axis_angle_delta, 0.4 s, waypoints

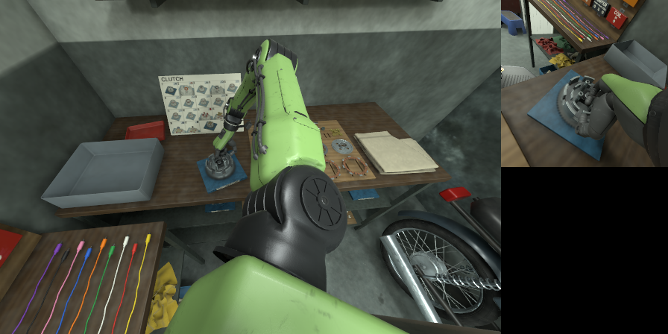R 381 -491 73, -17 -1 -99, 56 82 -10, 11, tips 18 28 106, 18 66 108, 6 43 75, -10 40 66. Base. Head -66 52. Camera 80 -69 652, 25 -56 -79, -91 -41 0

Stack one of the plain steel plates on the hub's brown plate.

position: 0.0 -0.1 1.4; rotation: 0.84 0.16 0.51 2.6; thumb: 0.0 0.0 0.0; index: 0.0 0.0 0.0; middle: 0.0 0.0 0.1; ring: 0.0 0.0 0.0
